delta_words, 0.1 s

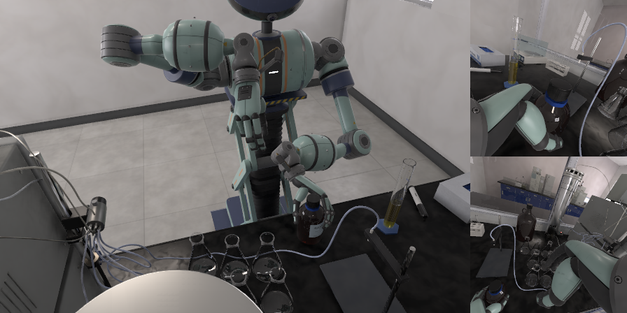R 40 438 654, 24 97 -7, -26 -1 -97, 54, tips 15 12 125, 23 81 126, 6 81 125, -10 41 66. L 172 707 613, -20 66 -72, -96 1 27, 61, tips 17 -10 125, 21 -86 126, 4 -87 126, -13 -87 122. Camera 1594, -4 60 80, 100 6 0

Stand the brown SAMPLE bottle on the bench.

R right 0t500500500i500499500m500500500r500500500 L right 0 close 15t499465493i499512500m501517497r500503500
